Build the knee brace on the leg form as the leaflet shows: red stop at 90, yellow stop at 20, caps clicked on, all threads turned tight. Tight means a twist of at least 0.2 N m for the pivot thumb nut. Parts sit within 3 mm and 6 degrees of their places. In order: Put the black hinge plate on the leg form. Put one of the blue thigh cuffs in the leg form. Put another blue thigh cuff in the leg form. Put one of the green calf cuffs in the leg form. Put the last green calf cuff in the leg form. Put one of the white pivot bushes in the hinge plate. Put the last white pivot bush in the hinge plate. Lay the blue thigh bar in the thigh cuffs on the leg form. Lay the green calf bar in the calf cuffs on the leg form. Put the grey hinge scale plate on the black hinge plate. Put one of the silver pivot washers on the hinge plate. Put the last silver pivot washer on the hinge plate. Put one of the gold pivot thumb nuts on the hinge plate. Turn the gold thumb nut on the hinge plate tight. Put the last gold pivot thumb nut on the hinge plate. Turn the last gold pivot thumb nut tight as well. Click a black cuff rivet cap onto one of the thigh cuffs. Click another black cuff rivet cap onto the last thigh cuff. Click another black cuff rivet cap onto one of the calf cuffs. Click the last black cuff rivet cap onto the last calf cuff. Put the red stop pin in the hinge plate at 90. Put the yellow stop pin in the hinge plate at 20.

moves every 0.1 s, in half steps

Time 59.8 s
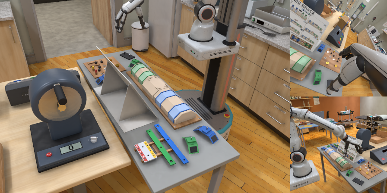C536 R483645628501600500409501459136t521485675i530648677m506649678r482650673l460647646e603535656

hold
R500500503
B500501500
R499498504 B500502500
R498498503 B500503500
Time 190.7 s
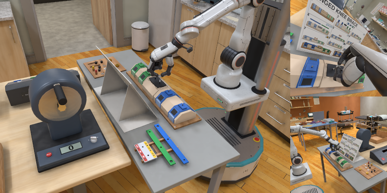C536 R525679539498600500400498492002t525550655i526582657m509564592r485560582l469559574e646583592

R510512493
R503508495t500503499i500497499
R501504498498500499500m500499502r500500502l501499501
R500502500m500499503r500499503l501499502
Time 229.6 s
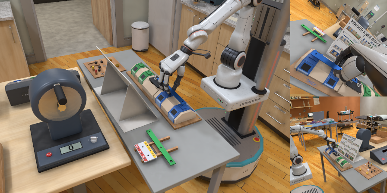C536 R539680512498600499411498454019t522546676i534587678m509586678r486561579l469560572e644583593

R502512501
R502510501
R500508500
R500508500
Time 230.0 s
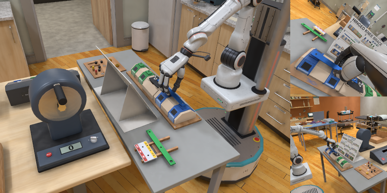C536 R539683512498600499411498454019t522546676i534587678m509586678r486561579l469560572e643583592

R500508503
R500506503
R499504502
R500504500
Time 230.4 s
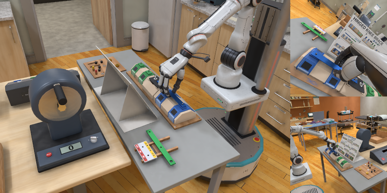C536 R539684512498600499411498454019t522546676i534587678m509586678r486561579l469560572e643583592

R502502501
R502502501
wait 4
Rt501509498i500496499m499495498
Rt500502500i500499500m500499500
Rt500499500i500501500m500501500
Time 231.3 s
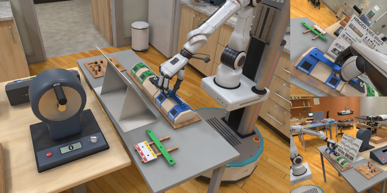C536 R539685512498600499411498454020t522545677i534587678m509587678r486561579l469560572e643583592

Rt500499500i500501500m500502500
Rt500498500i500502500m500502500
Rt500497500i500503500m500502500
Rt500496500m500502500
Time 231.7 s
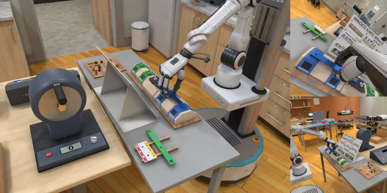C536 R539685512498600499411498454024t521544676i534590678m509589678r486561579l469560572e643583592

hold
Rt500497500
Rt500497500
R500494500
R499478492
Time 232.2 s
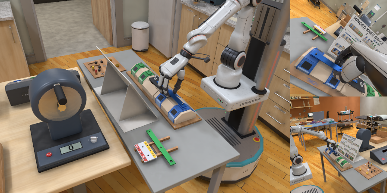C536 R539685512498600499411498454029t521540676i534591678m509591678r486561579l469560572e643583592

R497464473500500500500t500500501m500501500r500498503l500499502
R496464448i500501500r500497509l501497507
R493474424501500498500t500501500m500501500r500499507l501498505
R490482407m500501500r500499504l501498506
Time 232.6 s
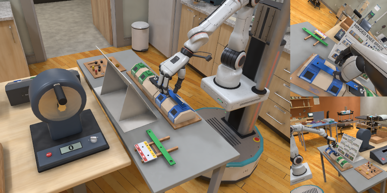C536 R538678502499600500411499454030t521540677i534592678m509591678r486558586l469557578e638583588

R487488397r500500503l500500504
R485496393498500499500l500500502
R483502394r500500503l501500502
R477508395498500499500r500500503
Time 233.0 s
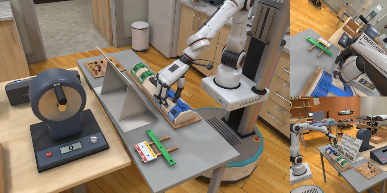C536 R535677481500600500411500454030t521541676i534592678m509592678r486558589l469557581e626584574

R473512400r500500503l501500502
R473516407r500500503l500499502
R475518415497500500500r500499502
R475518425
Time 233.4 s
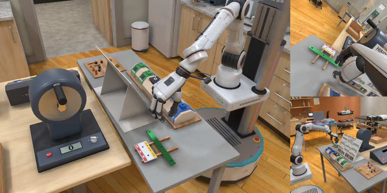C536 R529680460501600502411502454030t521541676i534592678m509592678r486558593l469556584e615591557

R476520434l501500500
R478520442
R482522453
R487524463497500500500
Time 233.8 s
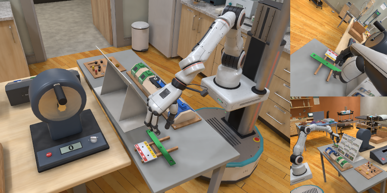C536 R524686444501600501411502454030t521541676i534592678m509592678r486557594l470556585e608599546

R490526473
R493524485
R498520496
R500514503
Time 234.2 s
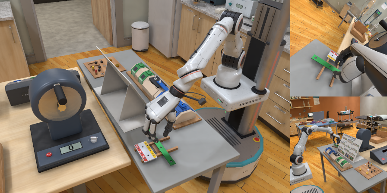C536 R523691439502600501411502454030t521541676i534592678m509592678r486557594l470556585e606602542

R500508503
hold
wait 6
R500496503
hold
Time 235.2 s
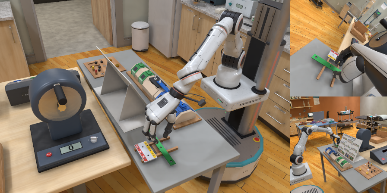C536 R523693439501600500411501454030t521541676i534592678m509592678r486557594l470556585e606602542

hold
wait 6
R502508494
R502520487
R503528485
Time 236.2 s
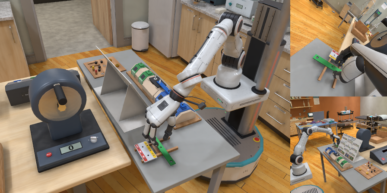C536 R523696437501600501411502454030t521541676i534592678m509592678r486557594l470556585e605604540

R501524491
R501520496
R500518500
R500514503
